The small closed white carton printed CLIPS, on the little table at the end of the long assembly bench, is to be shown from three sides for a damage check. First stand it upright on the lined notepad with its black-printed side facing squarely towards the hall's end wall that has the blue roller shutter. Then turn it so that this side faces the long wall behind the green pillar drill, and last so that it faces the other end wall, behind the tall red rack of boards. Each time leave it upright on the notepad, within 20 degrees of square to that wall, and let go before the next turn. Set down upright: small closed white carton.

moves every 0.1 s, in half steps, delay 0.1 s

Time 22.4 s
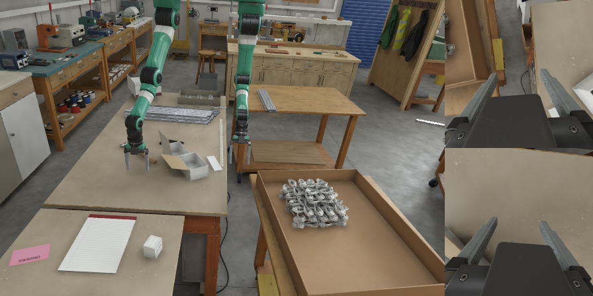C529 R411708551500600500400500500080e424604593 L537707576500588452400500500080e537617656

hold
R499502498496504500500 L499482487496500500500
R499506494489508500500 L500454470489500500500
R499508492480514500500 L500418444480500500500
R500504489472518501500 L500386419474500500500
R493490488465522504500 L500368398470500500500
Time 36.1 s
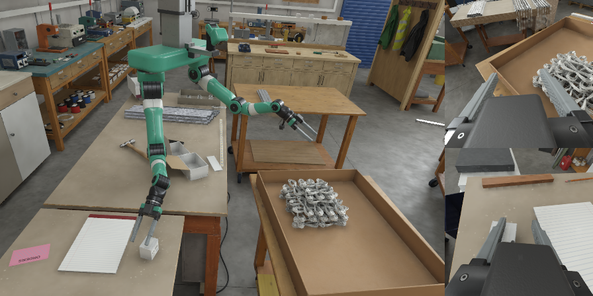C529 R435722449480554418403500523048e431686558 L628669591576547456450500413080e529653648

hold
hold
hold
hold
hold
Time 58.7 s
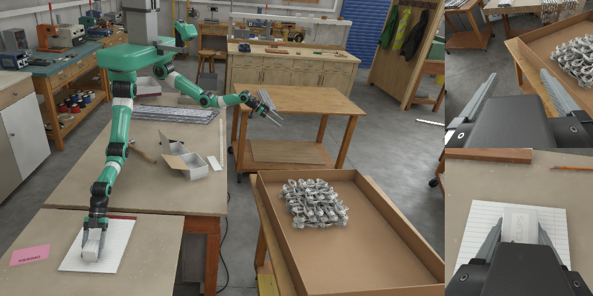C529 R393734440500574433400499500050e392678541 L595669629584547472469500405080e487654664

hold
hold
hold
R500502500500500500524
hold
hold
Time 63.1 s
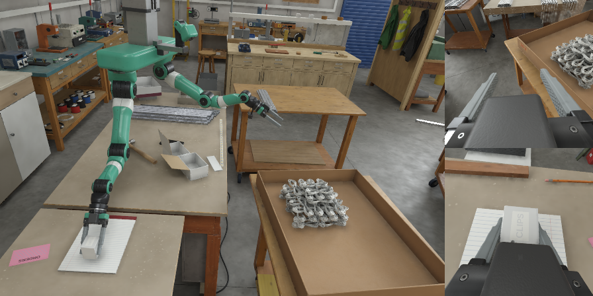C529 R393728439500566424400500500050e392682546 L595669629584547472469500405080e487654664

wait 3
R510486483494506502500
R520472465488512503500
R534458447478518505500
R541456437471518504500
R542462441467512503500
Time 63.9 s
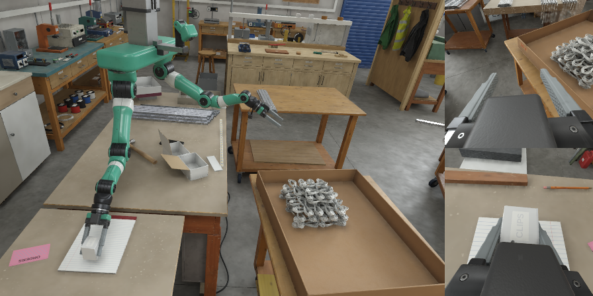C529 R395726436497563422400499504050e395680544 L595669629584547472469500405080e487654664

R543472447465504504500
R539482459467492503500
R537488469470480502500
R530492479476472499500
R522496484482468499500
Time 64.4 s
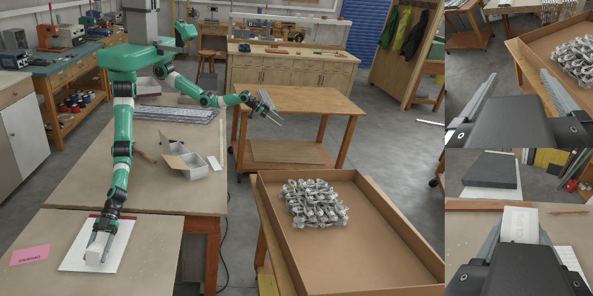C529 R403719424491542410400498509050e400674537 L595669629584547472469500405080e487654664

R518498490487466499500
R516498496490464498500
R515498504493462499500e465490489
R513498514497458499500
R513506529503450503500
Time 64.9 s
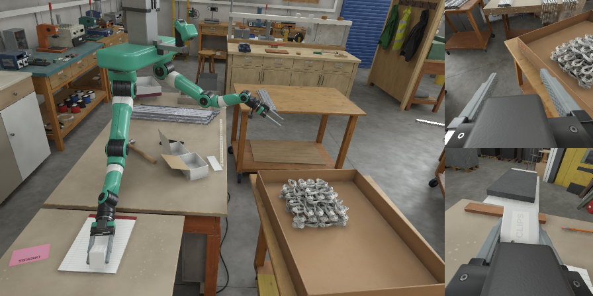C529 R408718422516530406402499483050e395670533 L595669629584547472469500405080e487653664

R510510544509442505500
R508512560514438507500
R505510572515438511500
R501508584516438513500
R501508593518438516500
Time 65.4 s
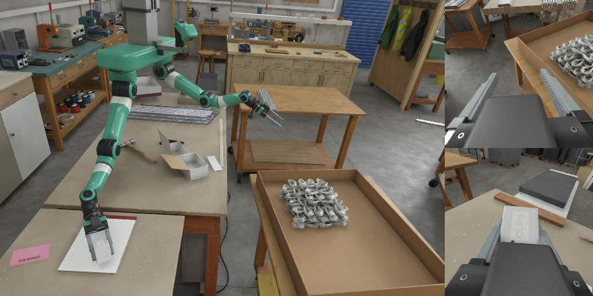C529 R411720431550536421416498445050e385671534 L595669629584547472469500405080e487654664

R498506603518438516500
R498506612517436519500
R497508621514436518500
R495512626510436518500
R494518633509436516500
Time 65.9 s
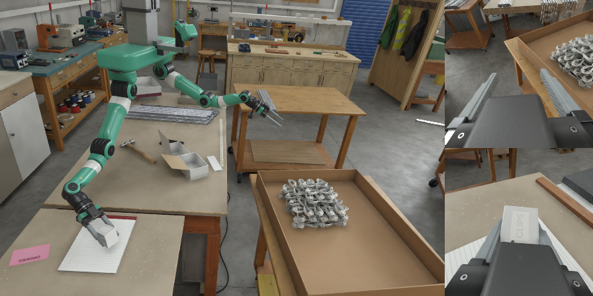C529 R410722450571551452445498417050e378672537 L595669629584547472469500405080e487654664

R495528637507436517500
R496542628506440515500
R496552608504446514500
R497548571502462510500
R500536535499476509500
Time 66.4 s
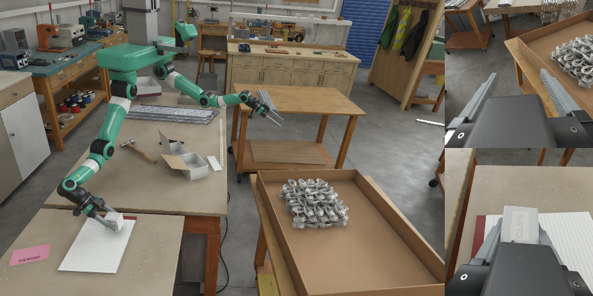C529 R409729480577563492489501401050e376675540 L595669629584547472469500405080e487654664

R500520511
R501510502
hold
hold
hold
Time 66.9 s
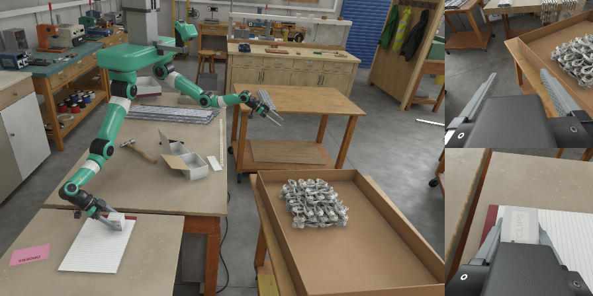C529 R408734485575566500500500400050e376674539 L595669629584547472469500405080e487654664

hold
R502500499500500500530
hold
hold
R500500500
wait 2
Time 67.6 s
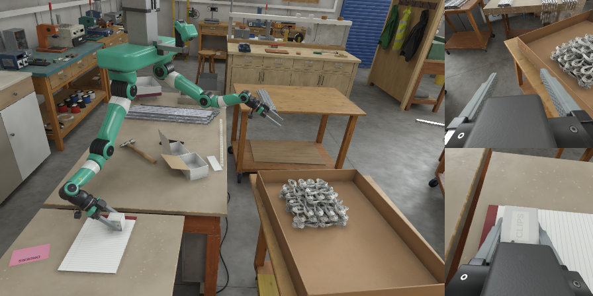C529 R409734484575566500500500400050e376674539 L595669629584547472469500405080e487654664

hold
hold
hold
hold
R497490499499502498500
R492474497499506494500
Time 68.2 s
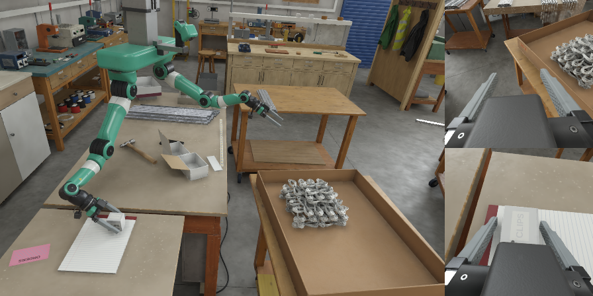C529 R409734485575566500500500400080e376674539 L595669629584547472469500405080e487654664

R485450496500512489500
R476426495500518485500
R473406492498518481500
R470398487496516480500
R472394481496512480500
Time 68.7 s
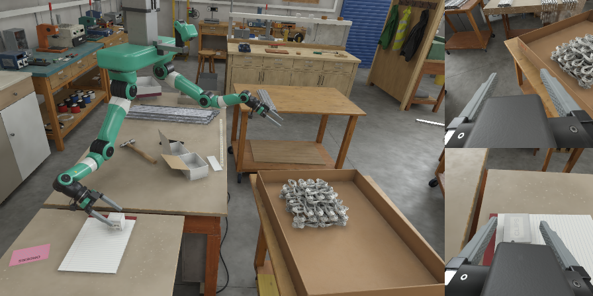C529 R404721483580559492490500401080e374677544 L595669629584547472469500405080e487654664

R473396477494508481500
R478406479495504483500
R480424483495500487500
R487448490496500491500
R493472494
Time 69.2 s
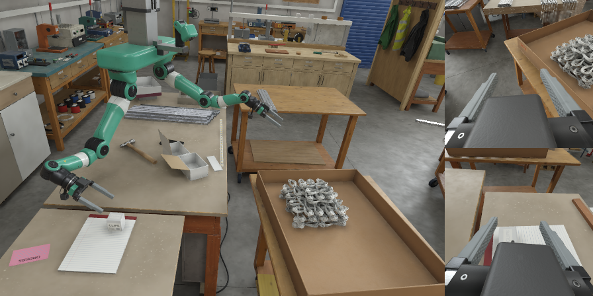C529 R400702479586549486485498401080e370675542 L595669629584547472469500405080e487654664

hold
hold
hold
hold
hold
